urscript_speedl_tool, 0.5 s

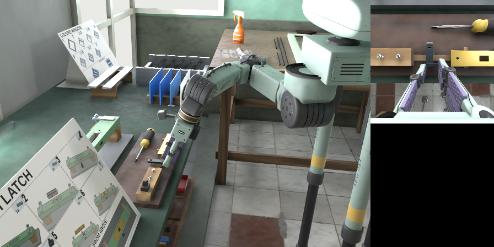R -45 577 1028, -37 93 6, 17 0 99, 27. Base. Camera 1419, 0 41 91, 100 -1 0

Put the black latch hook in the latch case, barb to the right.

speedl(in_tool([0.166, 0.008, -0.008, 0.00, 0.00, 0.00]), a=5)
rq_move(218)
set_base([0.000, 0.000, 0.000])
